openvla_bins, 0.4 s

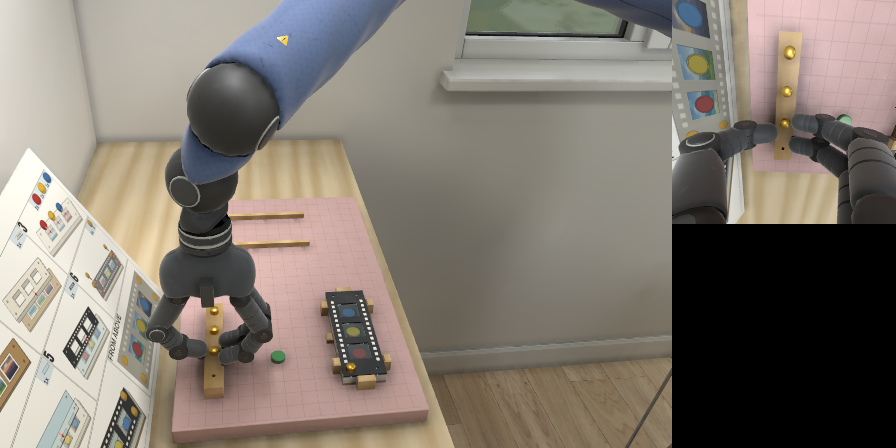R -161 170 801, -6 84 54, 99 -3 16, 13, tips 0 -19 159, 15 17 160, -15 17 160. Camera 1502, 6 -84 -55

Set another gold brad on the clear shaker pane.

128 129 128 128 128 128 12 128 132 128 128 124 128 128 124 128
